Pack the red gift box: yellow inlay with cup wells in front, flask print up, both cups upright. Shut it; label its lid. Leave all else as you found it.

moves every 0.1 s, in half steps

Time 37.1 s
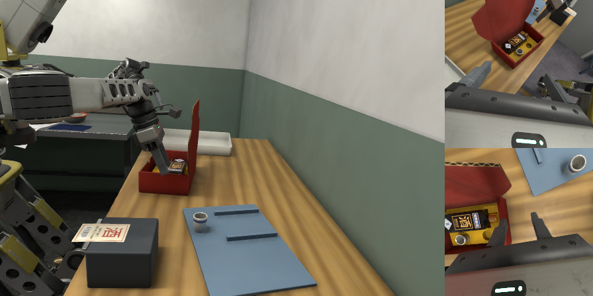C517 R471581450538593502506500400054e429525382 L436556538543562435417500445110e360562603

R547510404500510498500
R555512407498510498500e464510456
R561514413498510496500e474508471
R567516417500510496500e479512477
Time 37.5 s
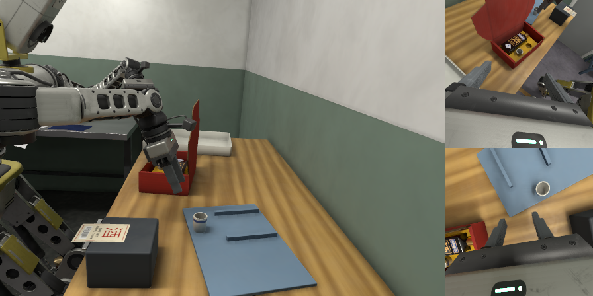C517 R483584430540592499498500400054e421528372 L436556538543562435417500445110e360562603

R569518418500510498500e487512485
R560514429500510498500
R543510448500508496500
R526506469
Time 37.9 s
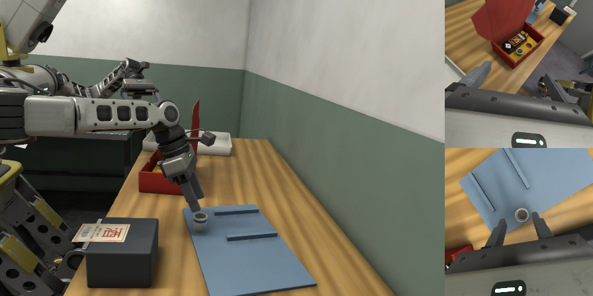C517 R495587416541591497492501400054e419530369 L436556538543562435417500445110e360562603

R513502487
hold
R500500500
hold
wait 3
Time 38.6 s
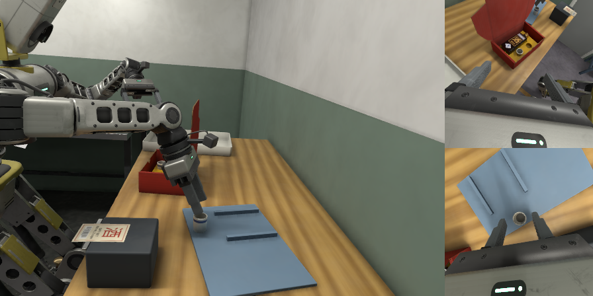C517 R496587415542591497492501400054e419531369 L436556538543562435417500445110e360562603

R502520500
R502538500
R502544500498500502500
R502538502
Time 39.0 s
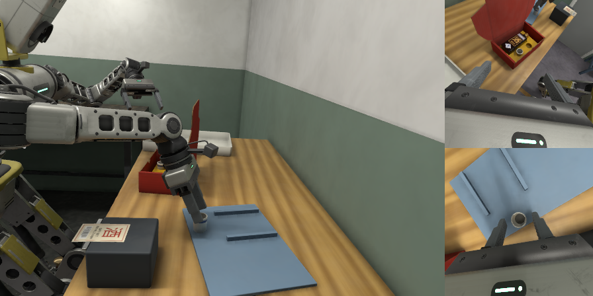C517 R496594415541591497492500400054e420533370 L436556538543562435417500445110e360562603

R502522502
hold
R500500500
R500500500500500500470
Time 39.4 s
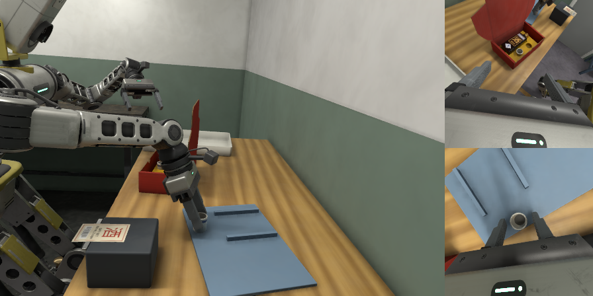C517 R497596416541591496492500400054e421534370 L436556538543562435417500445110e360562603

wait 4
R500500500500500500492
hold
hold
R500468500500500500490
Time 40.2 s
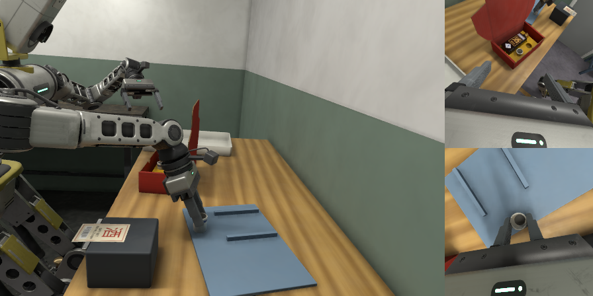C517 R497597416541591496492500400031e421534370 L436556538543562435417500445110e360562603

R496438504
R481430527
R463438550500498500500e500468504
R450450567500496500500e505470510
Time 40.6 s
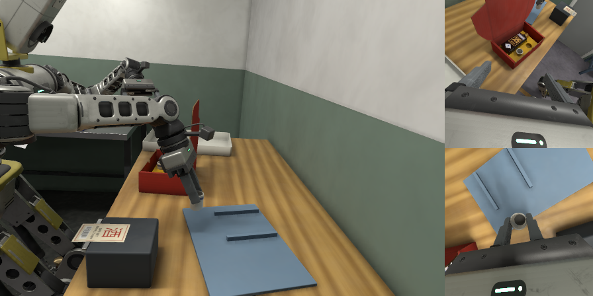C517 R492583421541591497493500400031e420529370 L436556538543562435417500445110e360562603

R442462575500496500500
R440470579
R442470581500496500500
R441474583
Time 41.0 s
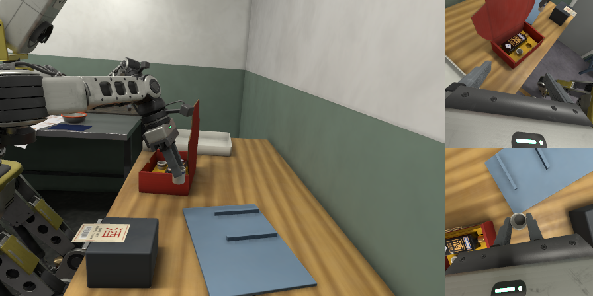C517 R479575438542591498496499400031e423524375 L436556538543562435417500445110e360562603

R441476583500496502500
R443484585502494502500e531474552
R447494589502492500500
R453510590500492500500
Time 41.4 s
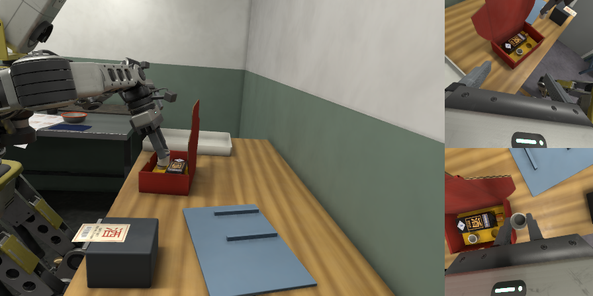C517 R466571457542591500500500400031e431519386 L436556538543562435417500445110e360562603

R461526590500490500500
R471544587502490500500
R482556579502490500500
R489552561500490500500e523520557
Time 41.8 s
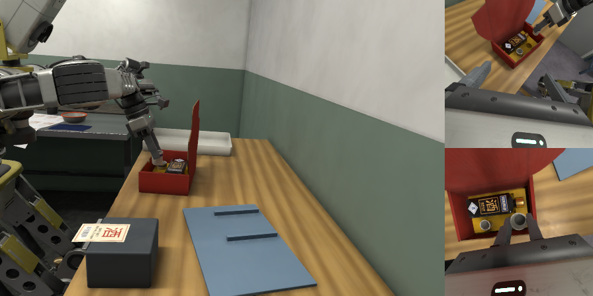C517 R460580476541591502507500400031e438522403 L436556538543562435417500445110e360562603

R494538542500492500500e514514543
R497520522e505504522
R500508508e502502508
R500500502
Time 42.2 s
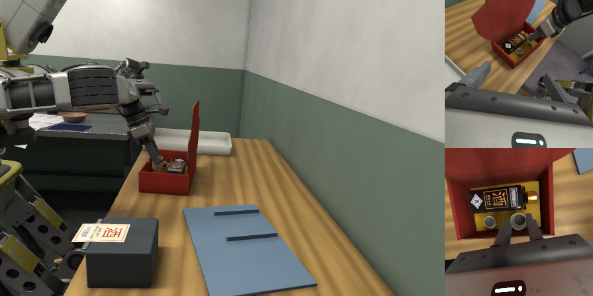C517 R459586482541591504510500401031e440523409 L436556538543562435417500445110e360562603

hold
R500500500
hold
hold
R498520500
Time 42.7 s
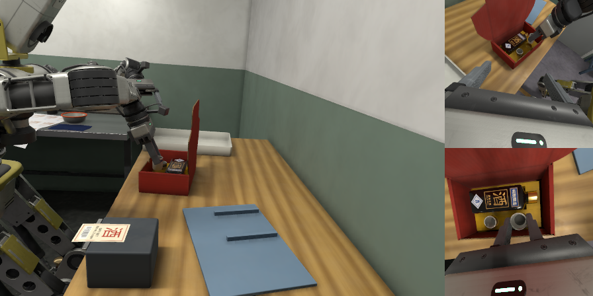C517 R459586482541591504510500401031e440524409 L436556538543562435417500445110e360562603

R496538498498498500500
R498538498
R500528500
R500526500
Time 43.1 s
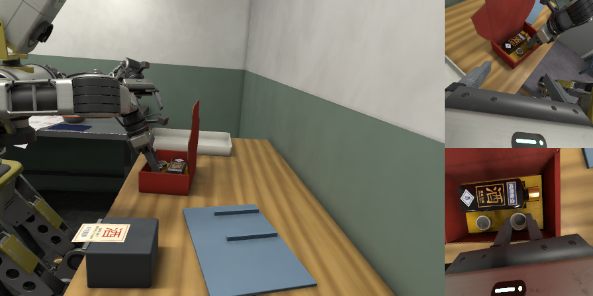C517 R458594482541591503511499401031e441528410 L436556538543562435417500445110e360562603

R500526500
R500518500
hold
R500502500
hold
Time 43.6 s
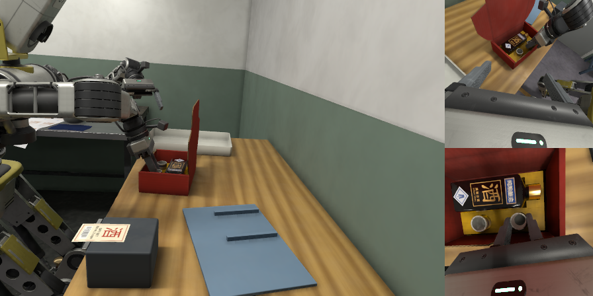C517 R458597482541591504511499401031e441530410 L436556538543562435417500445110e360562603

hold
R500502500500500500510 L526500493512504503480e557512485
R500498500500500500508 L555498485524510503460e610506470
R502474500 L577494478536514504460e639492453
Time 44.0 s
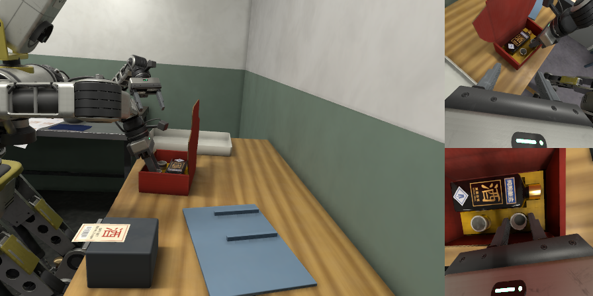C517 R458597482541591503511499401039e441530410 L444556536539570441414505449063e372563600

R500444498500498500500 L589494479544516506474
R501422490496488502500 L597492477548518507500
R503412482494476504500 L599494479550518505500e610420436
R503422476490464503503 L599496485550518505500e587400439
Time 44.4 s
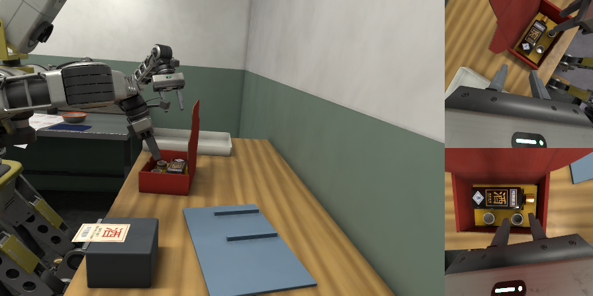C517 R459579479539592506524496403041e439522406 L466555531528590465407516466047e401551586

R504438470486454503500 L599496491550516505500e576400428
R506450466484450505500 L586496495542514504500
R510454464484450505500 L566496498532512502497
R516456465486450503500 L536500500518506501500
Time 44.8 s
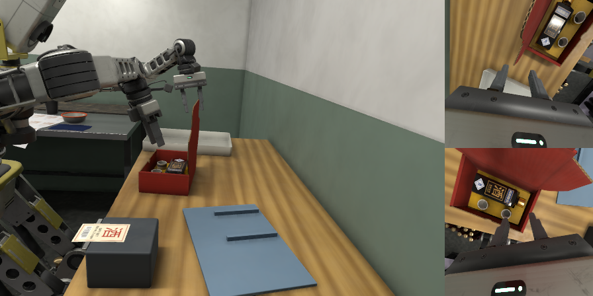C517 R460568472534594509558486420042e435517396 L482554530522597490404520481044e415534570

R524458461486450503500 L512502501
R536460458484450505503 L502502500500500498500
R549462455484450505500
R561466449484450503500
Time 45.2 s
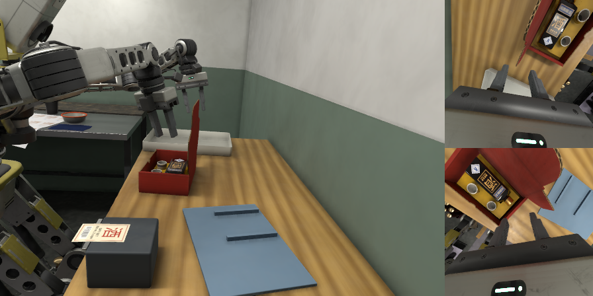C517 R469559462527596509584482449045e432516390 L483554530522597491404520481044e415533568

R567468448484450503500
R558476457488458503500
R544484468492470502500
R525490481494484500500
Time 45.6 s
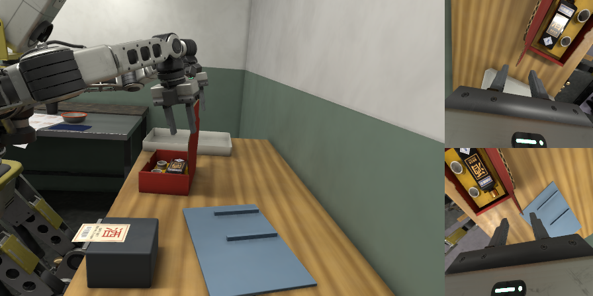C517 R481554454522597509595480475045e431516389 L483554530522597491404520481044e415533568

R510496495496494500500
hold
R500500500
hold
hold
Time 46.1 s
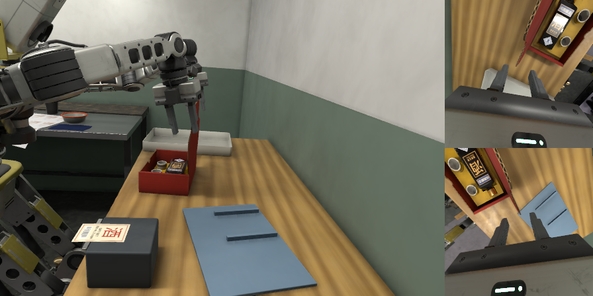C517 R481554453522597508595480477045e431516390 L483554530522597491404520481044e415533568

hold
R506524502e500506498 L508524498
R508548504500500500486e502512498 L512546497502500500487
R498550504 L500550496
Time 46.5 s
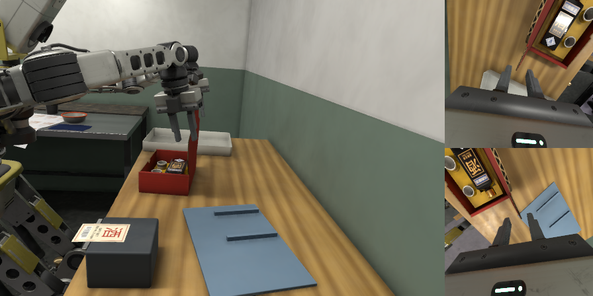C517 R482560454522597507595480477031e432517390 L484560530522597492404520481031e416536568

R482536503500500498479 L484536497500500500483
R468520504 L470522500
R466510504 L466510500
R478504503 L478504499
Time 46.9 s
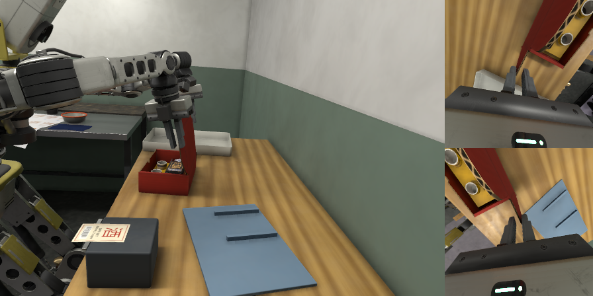C517 R476564455523597507595479477014e431519387 L478565530522597492404521481014e413540573

hold
hold
R500500500500500502486 L500500500500502500486
hold
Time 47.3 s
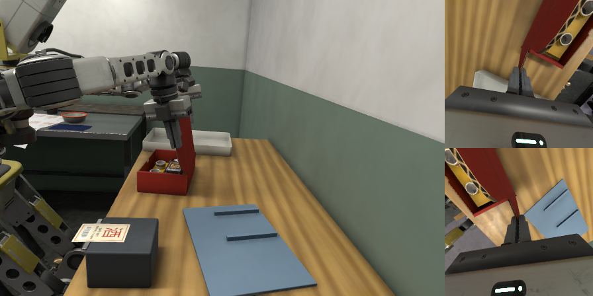C517 R476565455522597508595480477003e431519386 L478565529522597491404520482003e413541573

L500498500500500500500
hold
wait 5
R500500500500500498500 L502496500
hold
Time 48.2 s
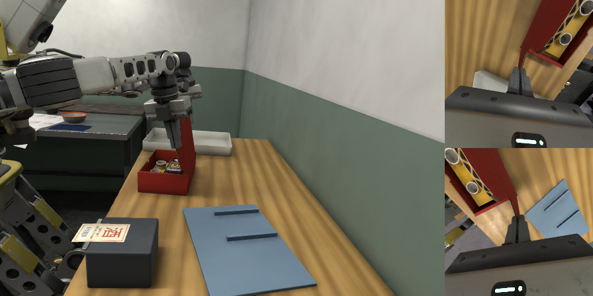C517 R476565455522597508595480477002e431519387 L478565529521597491404520482003e413540573

hold
hold
R494502502504516498500 L494498498496482498500
R488502505508534498500 L486500495492464500500
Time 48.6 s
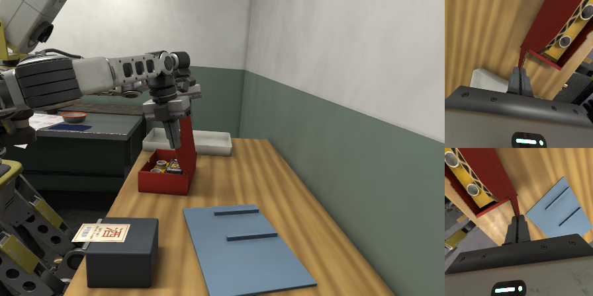C517 R475565455523597508593480469002e430520386 L477565529523597492406520473003e413541573

R483502509510546499500 L480502493490454499500
R481504511512552499500 L480502491488448499500
R481504513512554499500 L481502487488446499500
R483504515512556499500 L481502485488446499500e491490514
